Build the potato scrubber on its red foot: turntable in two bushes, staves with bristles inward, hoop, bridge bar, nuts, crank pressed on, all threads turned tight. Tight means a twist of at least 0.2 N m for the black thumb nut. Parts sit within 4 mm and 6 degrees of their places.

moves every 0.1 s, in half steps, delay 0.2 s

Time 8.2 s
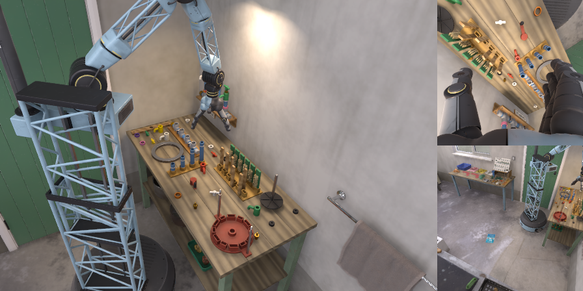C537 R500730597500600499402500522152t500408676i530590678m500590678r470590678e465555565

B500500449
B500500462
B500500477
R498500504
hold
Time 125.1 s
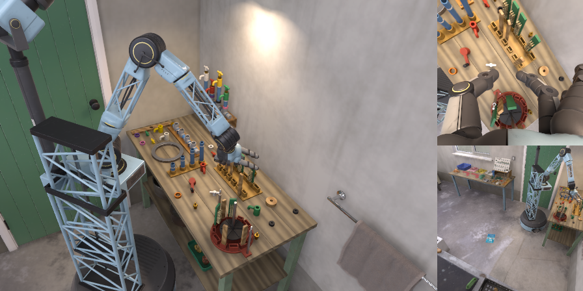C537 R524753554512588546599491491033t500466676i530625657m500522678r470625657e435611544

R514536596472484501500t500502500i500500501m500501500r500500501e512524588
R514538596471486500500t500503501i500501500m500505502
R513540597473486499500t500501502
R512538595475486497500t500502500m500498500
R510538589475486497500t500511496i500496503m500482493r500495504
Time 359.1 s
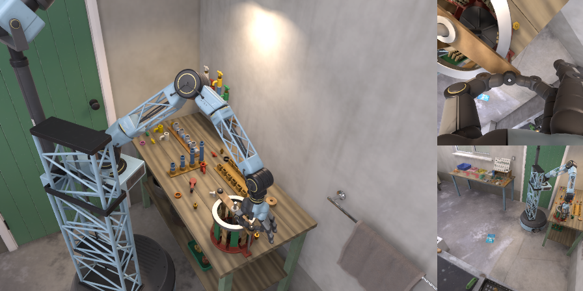C537 R545777471500600500593500464020t500476657i530595676m500520659r470594676e477644541

R498502501500526500500
R498502501500526500500
R498502501500518500500
hold
hold
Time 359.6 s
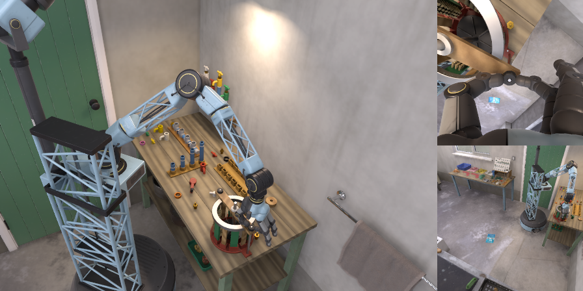C537 R545777471500600500584500446020t500476657i530595676m500520659r470594676e478646543

R497502499500510500500
R497502499500518500500
R497502499500524500500
R498502501500522500500e507512515
R498502501500516500500
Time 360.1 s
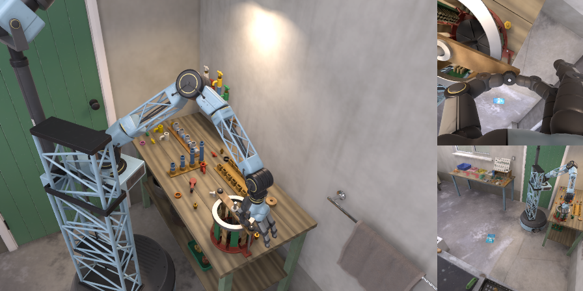C537 R545777471500600500580500440020t500477657i530595676m500520659r470594676e478646544

hold
hold
R497502499500500500500t500512494m500479489
R497500499500498500500t500504498m500492497
R497500499501498502500t500499500m500499500
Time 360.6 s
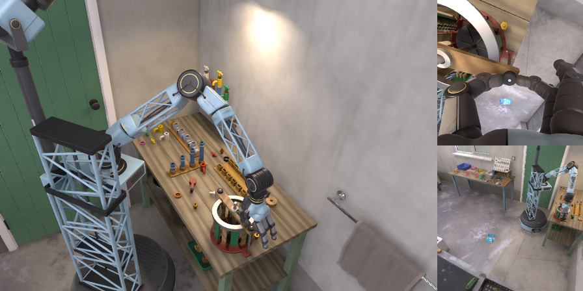C537 R545777471501600500573500432019t500477657i530595676m500520659r470594676e479647546

Rm500501500
R497502499t500499500
Rt500499500m500501500
Rt500496500i500502499m500503500r500502499
Rt500492500i500511494m500507500r500511495
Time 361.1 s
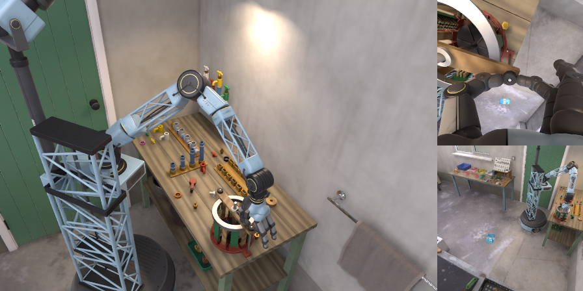C537 R545777471500600500574500433023t500476657i530595676m500522660r470594676e479647545

Rt500492501i500517491m500509500r500516491
Rt500495501i500517490m500506500r500521488
Ri500515490m500502500r500519488
Ri500513490r500514490
Ri500510492r500507494
Rr500503497
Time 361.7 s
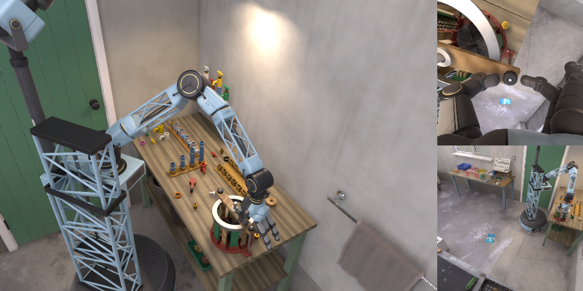C537 R545777471500600500574500433038t500468658i530614665m500530660r470617664e479648545

Ri500503497r500504496
R500492500
R500472500
R498448501r500505496
R498428504
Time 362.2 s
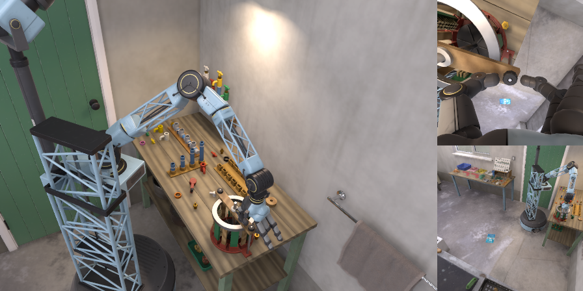C537 R545777471500600500574500433039t500468658i530624657m500530660r470621660e479647545

R492424510500498500500t500497500m500503500
R481438526502494499500t500496500m500505500r500501499
R466460551503490498500t500496500
R454480575507488496500e444448531
R443492589508486497500
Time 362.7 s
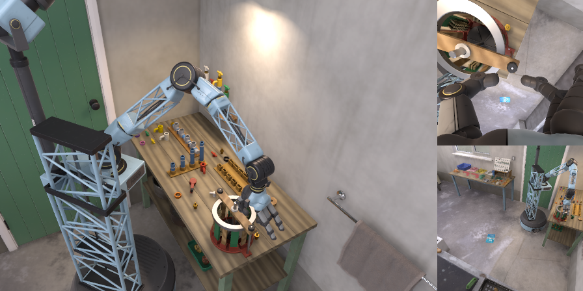C537 R543761474500600501575500434042t500466658i530624657m500532660r470625656e471639547

R438498595508484497500
R436498596508482497500
R437498598511482498500
R439498597511482498500
R441500596511484498500
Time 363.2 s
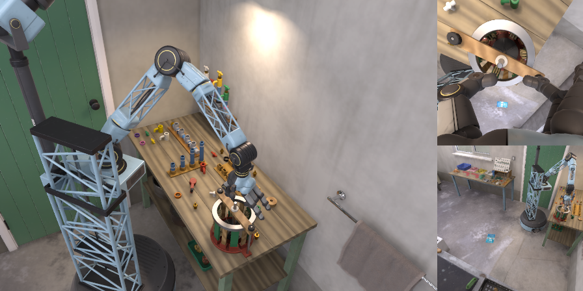C537 R530759495504600507583501444047t500464658i530624657m500535660r470625656e455625554

R438500595511484498500
R439500597511482498500e436468508
R441502596510482501500e439472506
R439508594510484501500e446476502
R441516589510484501500e457478497
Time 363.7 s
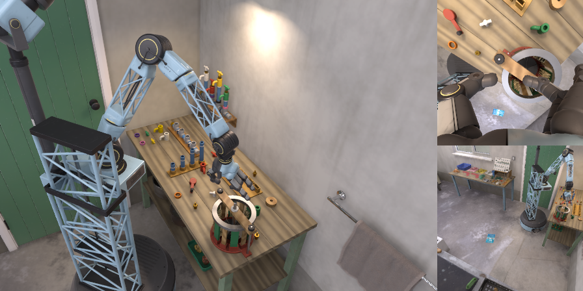C537 R515759520505599516591502458047t500464658i530624657m500535660r470625656e437614555

R444526586509484499500e471486500
R446536583509484499500e485494503
R448546579510486501500
R450554570510486501500
R457560566509486499500
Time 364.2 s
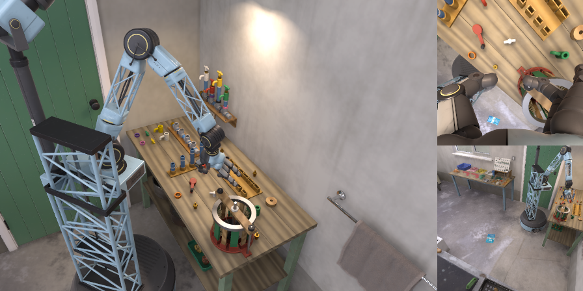C537 R500764542503597523596504471047t500464658i530624657m500535660r470625656e427610556

R458562563509488499500
R458562563507488500500
R455564563507488500500
R458564563507488500500
R456564562508488502500
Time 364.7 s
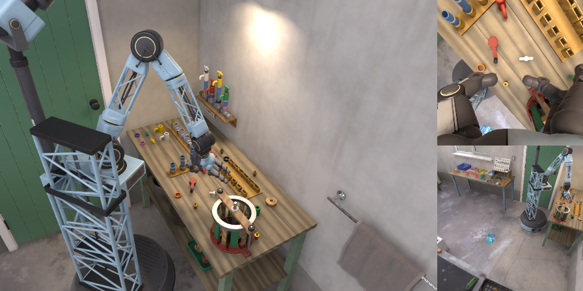C537 R489779560500595530598505483047t500464658i530624657m500535660r470625656e433613559

R462562558507488500500
R465562553507490500500
R476562544e552542528
R484558534503498501500e550544530
R492550524e542538525
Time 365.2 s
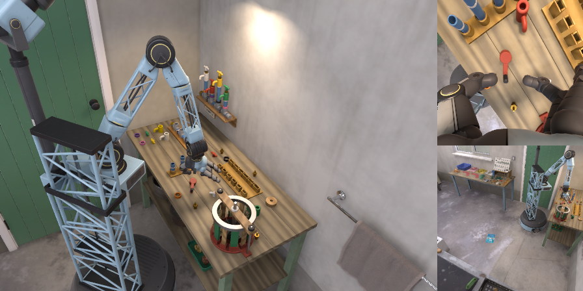C537 R479795575496594535600506494047t500464658i530624657m500535660r470625656e445621564

R495536515e530528514
R499518506502500499500e516516506
R499506503
hold
hold
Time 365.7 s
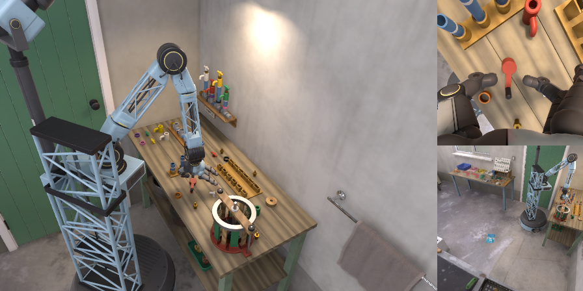C537 R476806581496593536600507495047t500464658i530624657m500535660r470625656e454629570

hold
R500512504499500503500
R499526510
R499538513498500504500
R497536514499500503500
R496534512499500503500
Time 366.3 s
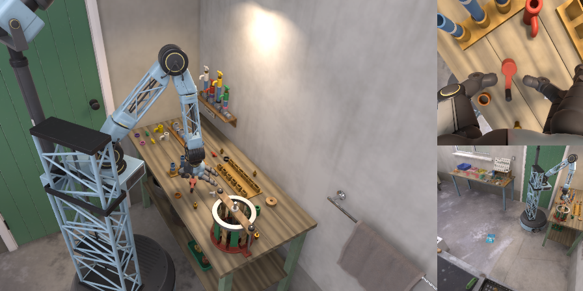C537 R476808582495593536600508495047t500464658i530624657m500535660r470625656e456631571

R498530511
R497526509
R498520508t500501500m500498500
R497514507t500504500m500495500
R498508504
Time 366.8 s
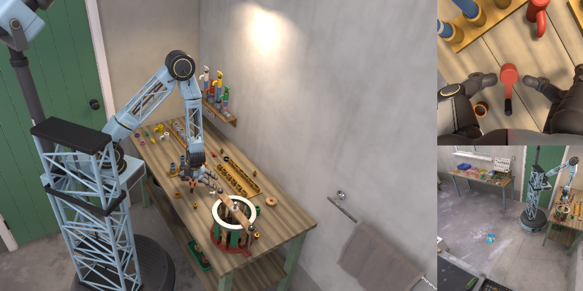C537 R476816585493593536599510495047t500464658i530624657m500535660r470625656e462638575

Rm500495500
Rt500505500m500495500
Rt500505500m500495500
Rt500502500m500500501
Rt500504498i500499502m500492497r500497503
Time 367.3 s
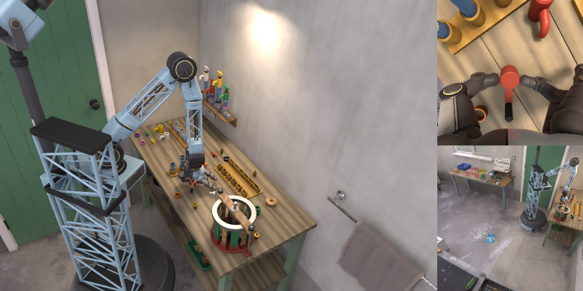C537 R475818586493593536599509495037t500468658i530624657m500529660r470625656e463640576

Rt500508496i500496504m500484492r500493506
Rt500513494i500493506m500477488r500493506
Ri500493506m500479490r500492506
Rt500513494i500492506m500479490r500492506
R500500500i500492506r500492506
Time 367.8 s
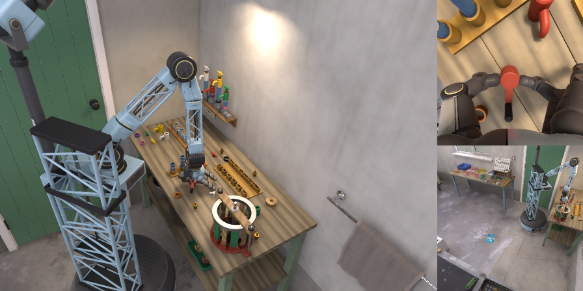C537 R475818586493593536599509495033t500470657i530621660m500526659r470620661e463640576

Ri500492506r500492506
R498490501i500492505
R497472499i500492505r500492506
R503448493500498500500i500492505r500492505
R512424482497494499500i500492505m500479491r500492505
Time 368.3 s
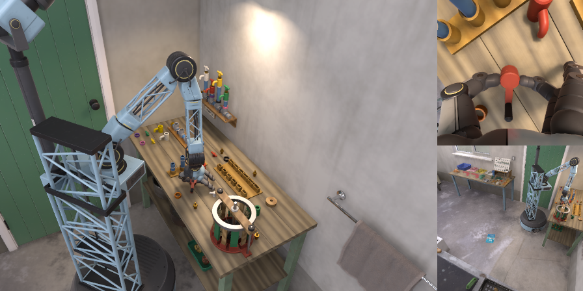C537 R475818585494593535599509495032t500471657i530610669m500526659r470615665e462640576

R520406473493488497500r500492505
R524398463489484498500i500497501r500492504
R528394458488482496500
R531394456488482496500i500499500e406440487
R530394454488482496500i500497501r500495502e409446485
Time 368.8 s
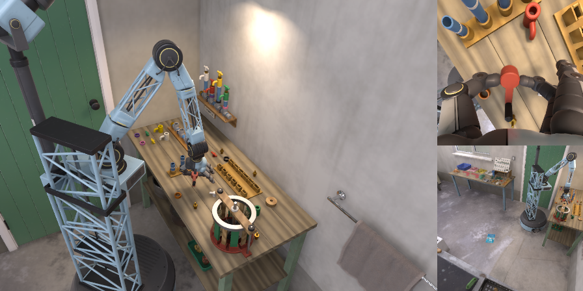C537 R478799580493595532600507501032t500471657i530599675m500526659r470602673e447624570

R530394454488480496500e413452480
R532396450488480496500i500496501
R533400445490480495500
R539408439488480493500
R545416430488482493500
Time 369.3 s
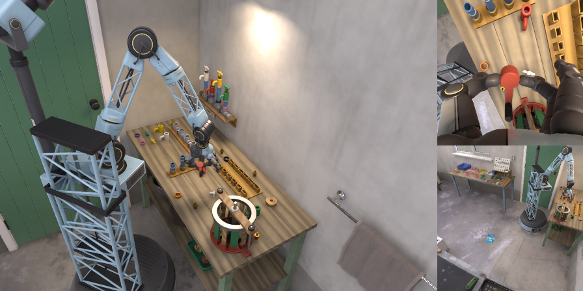C537 R486773569493597521599504517032t500471657i530596676m500526659r470595676e425610564

R552428421488482493500
R555442412491484494500
R559456407491484494500
R561468403491486494500
R561478403492486495500
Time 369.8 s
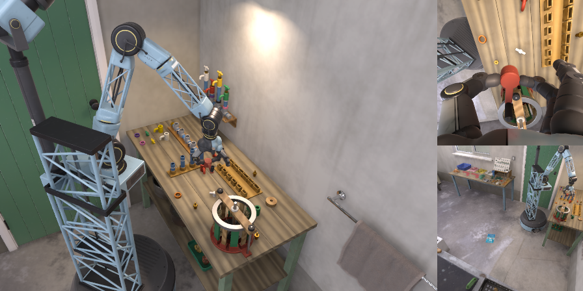C537 R497753550496599513595500532032t500471657i530594676m500526659r470595676e416605555

R562484400494488494500
R561488399494488494500
R563488399493488493500
R562486400493488493500e552522492
R562486400493488493500
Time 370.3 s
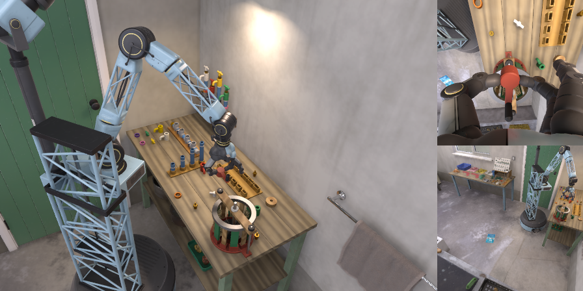C537 R512747525499600507591497542032t500471657i530594676m500526659r470595676e425608551

R555492412494490494500
R545500426497492495500
R531512452497494495500
R515526476
R503528493
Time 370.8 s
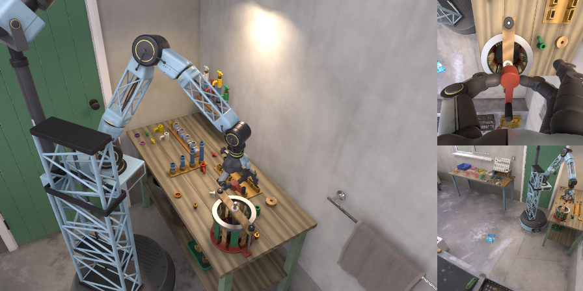C537 R526745502503600503586496551032t500471657i530594676m500526659r470595676e439614548

R499518498
hold
R498500501
hold
hold
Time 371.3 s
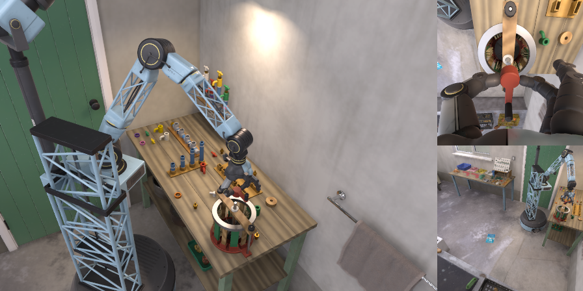C537 R528750499505600502585495552032t500471657i530594676m500526659r470595676e443616547

hold
R502514499502500503500
R503530498506500506500
R504544495507500507500
R502546496506500506500
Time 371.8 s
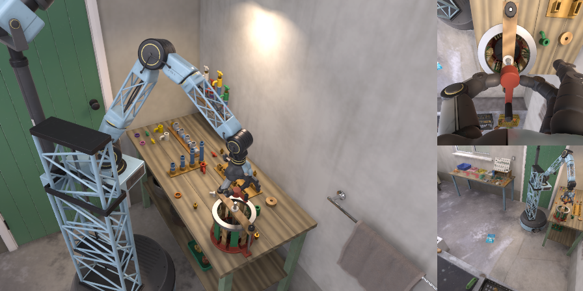C537 R528751499503600503585495552032t500471657i530594676m500526659r470595676e444616547

R501544497
R500538500
R500522500
hold
R500500500
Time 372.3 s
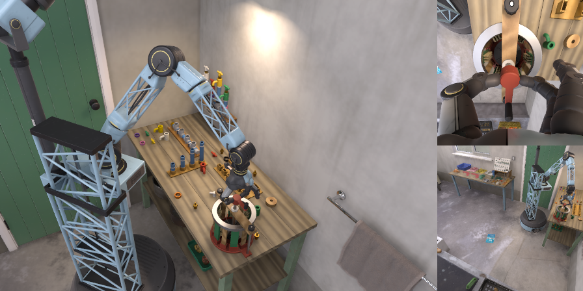C537 R529762498500600507585496552032t500471657i530594676m500526659r470595676e452622545

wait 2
R500502500
R500506500
R500510500
R498510501
R498510501
